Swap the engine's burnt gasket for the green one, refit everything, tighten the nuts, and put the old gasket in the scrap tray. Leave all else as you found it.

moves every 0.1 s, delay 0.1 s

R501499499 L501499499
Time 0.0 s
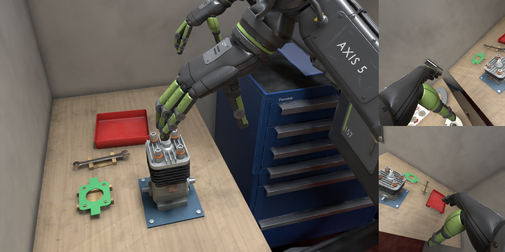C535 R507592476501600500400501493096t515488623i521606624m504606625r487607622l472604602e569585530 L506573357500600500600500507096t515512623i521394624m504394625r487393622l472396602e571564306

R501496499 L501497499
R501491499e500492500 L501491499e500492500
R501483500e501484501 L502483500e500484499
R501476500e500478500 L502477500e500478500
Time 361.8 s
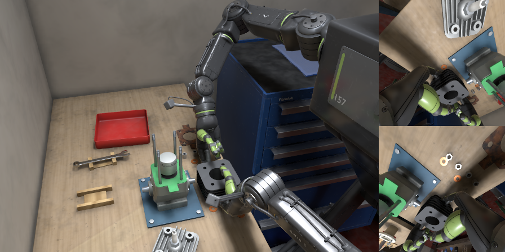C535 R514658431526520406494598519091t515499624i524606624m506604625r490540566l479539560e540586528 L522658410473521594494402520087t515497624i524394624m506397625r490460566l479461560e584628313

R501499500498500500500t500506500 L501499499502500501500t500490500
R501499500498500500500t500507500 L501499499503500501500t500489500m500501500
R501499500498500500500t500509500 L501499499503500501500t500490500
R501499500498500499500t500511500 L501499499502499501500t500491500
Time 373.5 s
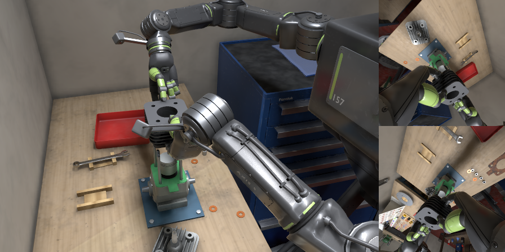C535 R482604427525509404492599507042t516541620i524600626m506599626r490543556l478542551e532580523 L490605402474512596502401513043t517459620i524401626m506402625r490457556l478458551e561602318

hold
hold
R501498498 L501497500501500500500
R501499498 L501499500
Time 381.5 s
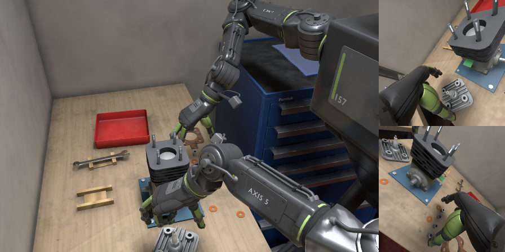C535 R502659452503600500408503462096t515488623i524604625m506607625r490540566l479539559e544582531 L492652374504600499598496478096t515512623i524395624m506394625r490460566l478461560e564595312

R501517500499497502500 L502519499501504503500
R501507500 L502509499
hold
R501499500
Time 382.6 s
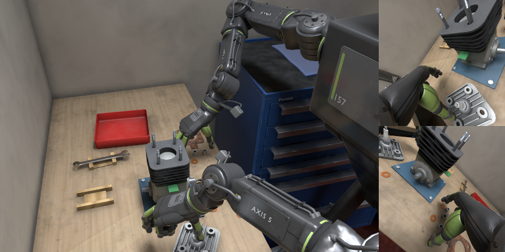C535 R502665452500600499409500458096t515488623i524604625m506607625r490540566l479539559e543584530 L492659374500600500597500474096t515512623i524395624m506394625r490460566l478461560e567601311

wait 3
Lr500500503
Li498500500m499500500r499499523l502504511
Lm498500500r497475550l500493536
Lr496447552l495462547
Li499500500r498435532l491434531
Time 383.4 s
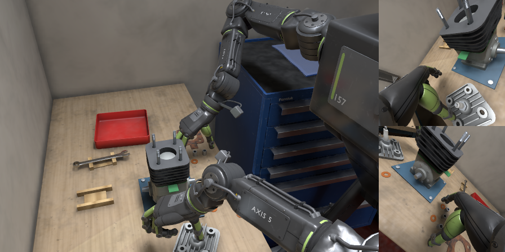C535 R502665452500600499409500458096t515488623i524604625m506607625r490540566l479539559e543584530 L492659374500600500597500474096t515512623i522395624m505394625r489452604l480462584e566601311

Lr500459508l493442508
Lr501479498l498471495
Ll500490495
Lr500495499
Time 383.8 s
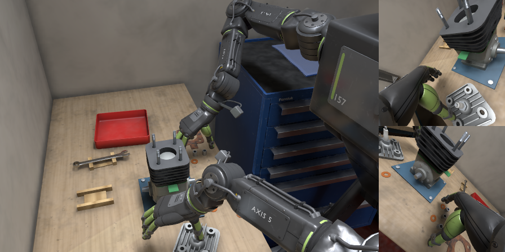C535 R502665452500600499409500458096t515488623i524604625m506607625r490540566l479539559e543584530 L492659374500600500597500474096t515512623i521394624m504394625r487397622l472399604e566601311

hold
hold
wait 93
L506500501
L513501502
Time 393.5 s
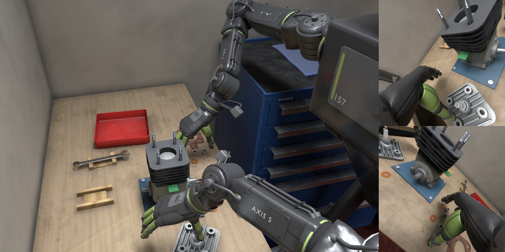C535 R502665452500600499409500458096t515488623i524604625m506607625r490540566l479539559e543584530 L492659374500600500597500474096t515512623i521394624m504394625r487394622l472396602e566601311

L520503503
L525504505e507503494
L524506505500499500500
L519509503
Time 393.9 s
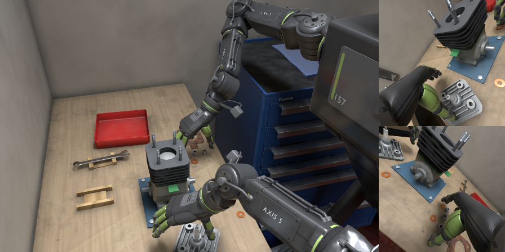C535 R502665452500600499409500458096t515488623i524604625m506607625r490540566l479539559e543584530 L498660375500600500597500474096t515512623i521394624m504394625r487394622l472396602e569602308

L511513502
L504514500
L502513500
L501510500
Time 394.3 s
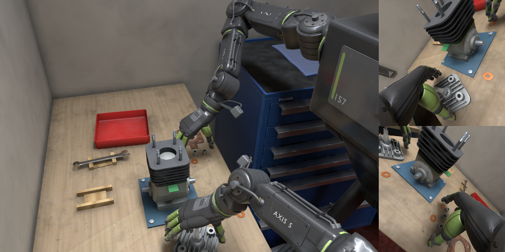C535 R502665452500600499409500458096t515488623i524604625m506607625r490540566l479539559e543584530 L504666377500600500597500475096t515512623i521394624m504394625r487394622l472396602e572606308

L501506499
L502504499
hold
hold
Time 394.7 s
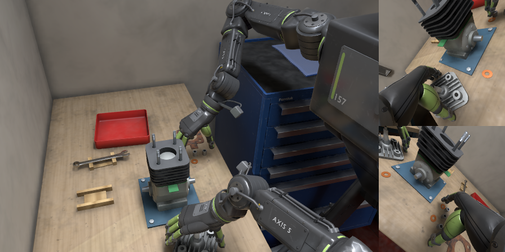C535 R502665452500600499409500458096t515488623i524604625m506607625r490540566l479539559e543584530 L504670377500600500597500475096t515512623i521394624m504394625r487394622l472396602e572608308

hold
hold
hold
L501499500
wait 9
Lt500490501i500510501m500511500r500511500l501507504
Lm500513500r500512500l501508504
Lt500491501i500508501
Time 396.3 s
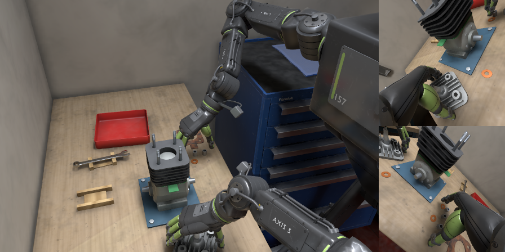C535 R502665452500600499409500458096t515488623i524604625m506607625r490540566l479539559e543584530 L504670377500600500597500475093t515507624i521400625m504399625r487399622l472399604e572608309

Li500502500m500501500r500505500l500504502
Lt500488502i500506501m500501500r500501500l499502501
Lt500476502i500511502m500504501r500502500
Lt501469501i499515502m500507501r500503500
Lt501469500i499516501m500508500r500505501
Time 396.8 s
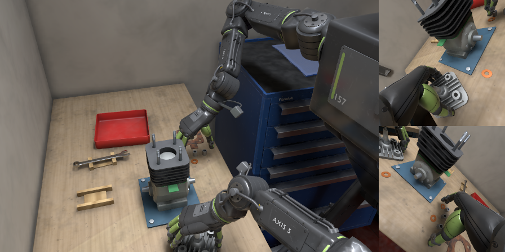C535 R502665452500600499409500458096t515488623i524604625m506607625r490540566l479539559e543584530 L504670377500600500597500475084t515503624i521404625m504403625r487404621l472406608e572608309

Lt501467499i499518501m500510500
Li500519501r501506501
Lt500466499r501505500
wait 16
Lt499467499r500506501
hold
hold
hold
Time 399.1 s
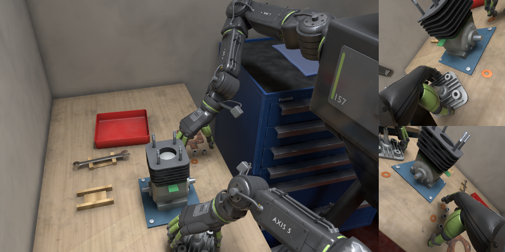C535 R502665452500600499409500458096t515488623i524604625m506607625r490540566l479539559e543584530 L504670377500600500597500475083t515502625i521404626m504404625r487404622l472407608e572608309

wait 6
L501497499
L501494500
L501487500500499500500
L501479500500498500500
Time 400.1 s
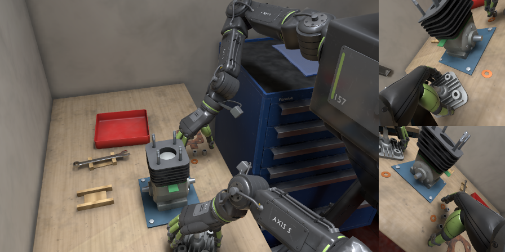C535 R502665452500600499409500458096t515488623i524604625m506607625r490540566l479539559e543584530 L504669377501600500597499475083t515502625i521404626m504404625r487404622l472407608e572608308

L500470501500496501500e494485498
L500462501500494501500e492481499
L501459502500494500500e492481500
L501459502500494500500e492482501
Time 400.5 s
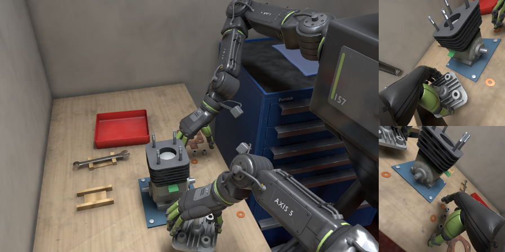C535 R502665452500600499409500458096t515488623i524604625m506607625r490540566l479539559e543584530 L504656377500600500598500482083t515502625i521404626m504404625r487404622l472407608e570602308

L500460502500494500500e491481502
L499460502500494500500e490480504
L499460504500493500500e489481507
L497460505500492500500e487481511
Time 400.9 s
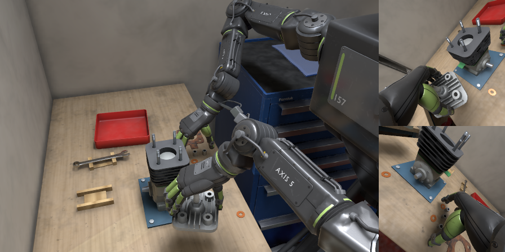C535 R502665452500600499409500458096t515488623i524604625m506607625r490540566l479539559e543584530 L504639378500600500600500491083t515502625i521404626m504404625r487404622l472407608e566594308

L496461507500492500500e487479511
L496463507500492500500e486479515
L494466511500491500500e485481518
L492472517500491500500e482481525
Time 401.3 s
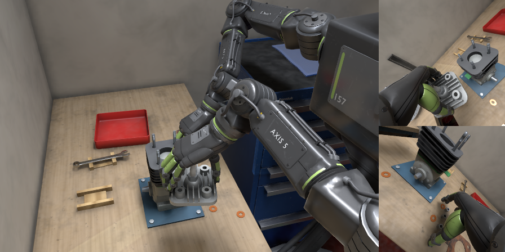C535 R502665452500600499409500458096t515488623i524604625m506607625r490540566l479539559e543584530 L501623382500600500600500504083t515502625i521404626m504404625r487404622l472407608e561586313

L489479524500490500500
L486485529500490500500
L486490531500493500500
L487494530500495501500
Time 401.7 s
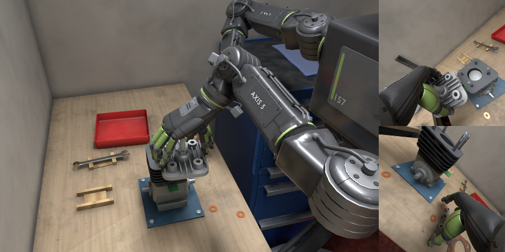C535 R502665452500600499409500458096t515488623i524604625m506607625r490540566l479539559e543584530 L495615393501600500598499519083t515502625i521404626m504404625r487404622l472407608e553579326

L488497529500497501500e489487533
L489500529500498501500e492478531
L490500528e493480533
L490500528500499500500e495489533
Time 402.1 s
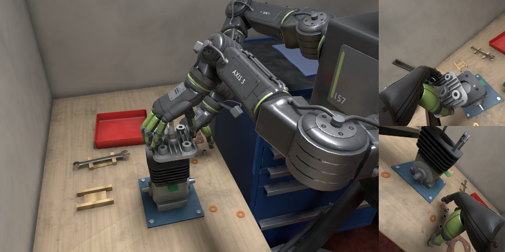C535 R502665452500600499409500458096t515488623i524604625m506607625r490540566l479539559e543584530 L489616406501600500597499523083t515502625i521404626m504404625r487404622l472407608e548573341

L492498523
L495498515500499501500
L498499507
L501498501
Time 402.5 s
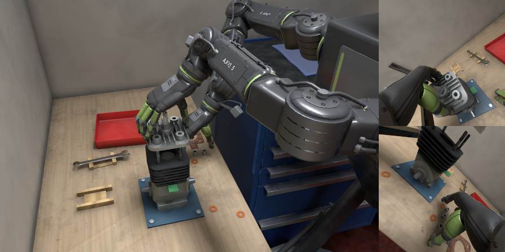C535 R502665452500600499409500458096t515488623i524604625m506607625r490540566l479539559e543584530 L486616415501600500597499524083t515502625i521404626m504404625r487404622l472407608e546571352

hold
hold
hold
hold
hold
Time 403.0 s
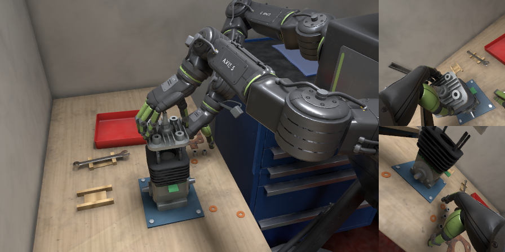C535 R502665452500600499409500458096t515488623i524604625m506607625r490540566l479539559e543584530 L486616415501600500597499524083t515502625i521404626m504404625r487404622l472407608e546571353

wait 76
L502499500
L502501500
L502504500t500468499i499518501r501507501
L502505499500499500500
L502504499
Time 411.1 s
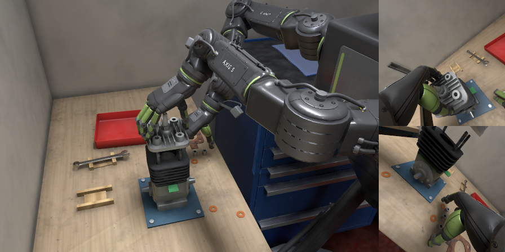C535 R502665452500600499409500458096t515488623i524604625m506607625r490540566l479539559e543584530 L486617416501600500597499525083t515502625i521404626m504404625r487404622l472407608e546572353

L501503499500500500500
L501503500
L502503499
L502502499
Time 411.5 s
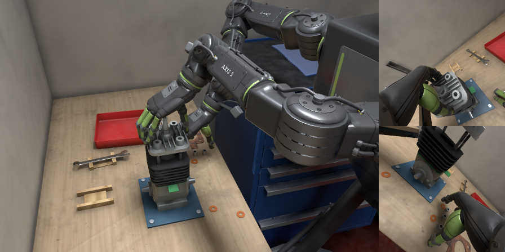C535 R502665452500600499409500458096t515488623i524604625m506607625r490540566l479539559e543584530 L486620416501600500597499525083t515502625i521404626m504404625r487404622l472407608e545573353

L501500499
hold
L502498500
hold
hold
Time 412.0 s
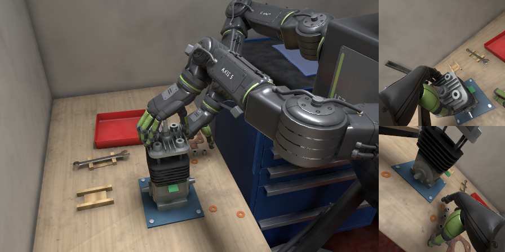C535 R502665452500600499409500458096t515488623i524604625m506607625r490540566l479539559e543584530 L486621416501600500597499525083t515502625i521404626m504404625r487404622l472407608e545574353

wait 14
L502501499
L502504499
L501507499
L501509499
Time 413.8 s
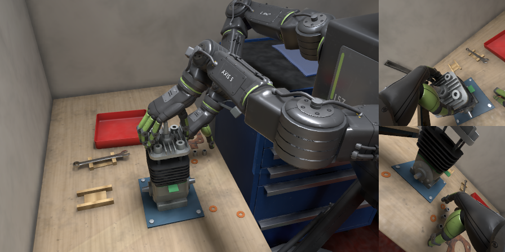C535 R502665452500600499409500458096t515488623i524604625m506607625r490540566l479539559e543584530 L486623416501600500597499525083t515502625i521404626m504404625r487404622l472407608e545575353

L502510499
L502509500
L502507500
L502504500
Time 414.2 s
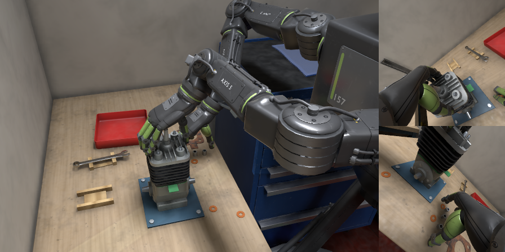C535 R502665452500600499409500458096t515488623i524604625m506607625r490540566l479539559e543584530 L486628416501600500597499525083t515502625i521404626m504404625r487404622l472407608e545578353

L501502499
L501500499
L501499499
hold
Lr500506501
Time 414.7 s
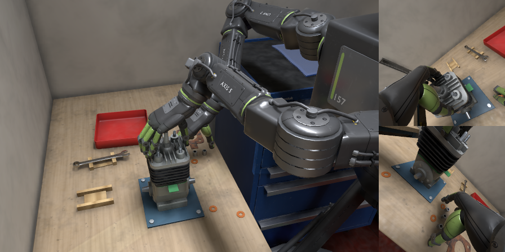C535 R502665452500600499409500458096t515488623i524604625m506607625r490540566l479539559e543584530 L486630416501600500597499525083t515502625i521404626m504404625r487404622l472407608e545579353

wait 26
Lt499468499i500518501r501505501
hold
hold
hold
hold
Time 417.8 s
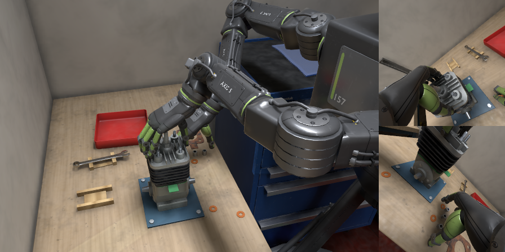C535 R502665452500600499409500458096t515488623i524604625m506607625r490540566l479539559e543584530 L486630416501600500597499525083t514502625i521404626m504404625r487403623l472407608e545579353

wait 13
Lt501469499i500518501r500505501
hold
hold
hold
hold
L502500499t500483501i500510501m500505500r500502500
L502499499500501500500t500498500i500501500m500501500r500501500
Lt500502500i500498500m500498500r500498500l500498499
L501499500501500500500t500504500i500496500m500496500r500497500l500496498
Lt500508499i500492499m500491500r500493500l500489495
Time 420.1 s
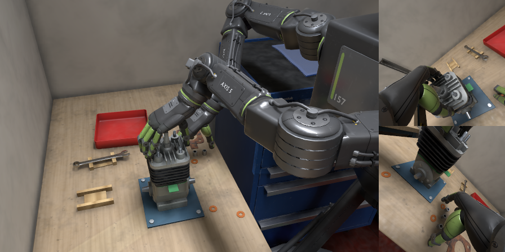C535 R502665452500600499409500458096t515488623i524604625m506607625r490540566l479539559e543584530 L486630416501600500597499524087t515504624i521402625m504402625r487402623l472407608e545579353

L502499499500500500500t500508498i500493499m500492500r500493499
L502498499t500505499r500494499
L501497499500499500500
L501495499
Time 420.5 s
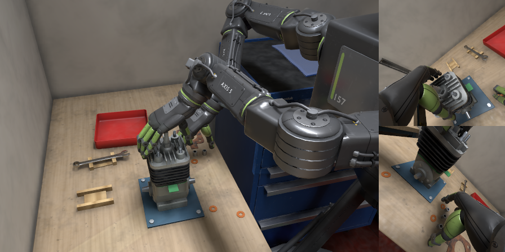C535 R502665452500600499409500458096t515488623i524604625m506607625r490540566l479539559e543584530 L486630416501600500597499525096t515512623i521394624m504394626r487395622l472398603e545579353

L502493500e500492503
L502488500e500491502
L502483499r500499500
L501478499
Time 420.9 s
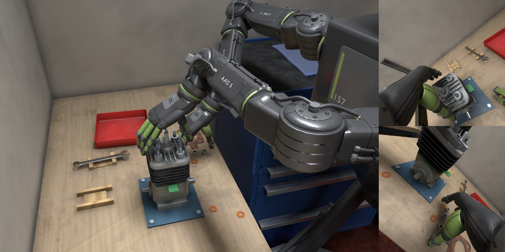C535 R502665452500600499409500458096t515488623i524604625m506607625r490540566l479539559e543584530 L486626416501600500597499525096t515512623i521394624m504394626r487394622l472397603e545577353

L501475499
L505476497
L508477494
L514480489e503484488
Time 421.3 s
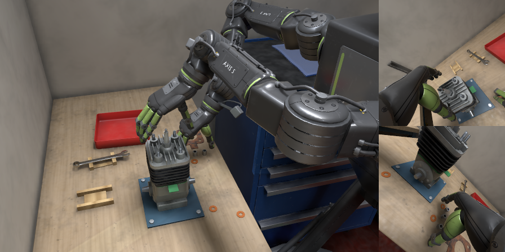C535 R502665452500600499409500458096t515488623i524604625m506607625r490540566l479539559e543584530 L486618415501600500597499525096t515512623i521394624m504394626r487393622l472397603e546572352

L518483485e505477483
L516488486e505482485
L512492491
L507496495
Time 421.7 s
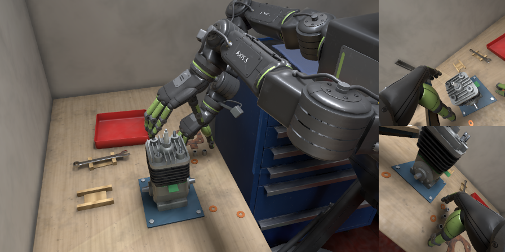C535 R502665452500600499409500458096t515488623i524604625m506607625r490540566l479539559e543584530 L493610410501600500597500525096t515512623i521394624m504394626r487393622l472397603e548564345

hold
hold
hold
hold
hold
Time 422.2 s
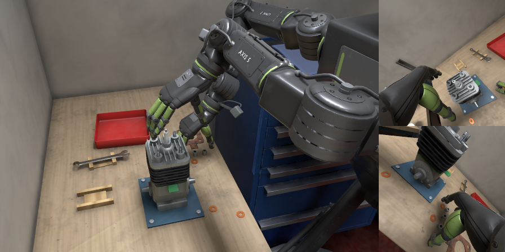C535 R502665452500600499409500458096t515488623i524604625m506607625r490540566l479539559e543584530 L494610409501600500597499525096t515512623i521394624m504394626r487393622l472397603e548564344

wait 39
Lm500503500
Li498500500m500523498r500513501l500502501
Li496500500m501551480r500540494l502525506
Li495500499m501554461r502562468l506555493
Lm501537457r503552450l507560465
